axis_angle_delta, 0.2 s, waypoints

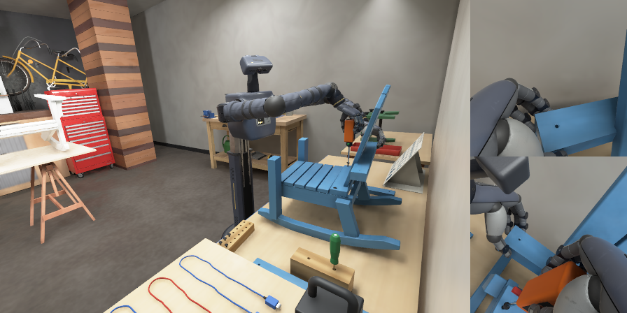R 584 120 409, -1 0 -100, 96 27 -1, 36, tips 17 20 124, 21 71 125, 4 71 126, -13 70 122, -28 67 109. L 652 205 330, 18 -62 -76, -96 -27 0, 43, tips 15 -17 124, 20 -75 125, 4 -76 126, -12 -68 121, -28 -71 109. Base. Camera 1070 -1007 664, -74 60 -30, 65 76 -7

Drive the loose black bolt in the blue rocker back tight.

right position: 0.1 0.0 -0.2; rotation: -0.96 0.22 -0.16 0.2; gripper: 2.1; thumb: 0.0 2.9 -0.8; index: 0.0 -1.7 -0.4; middle: 0.0 -0.9 -0.3; ring: 0.1 -0.4 -0.1; little: 0.0 0.0 0.0
left position: 0.1 0.0 0.0; rotation: -0.22 0.41 0.89 0.3; gripper: 2.9; thumb: 0.6 -4.6 -1.8; index: 0.0 2.7 -0.8; middle: 0.0 1.7 -0.5; ring: 0.1 0.2 0.0; little: 0.0 0.0 0.0
base: 0.0 0.0 0.0
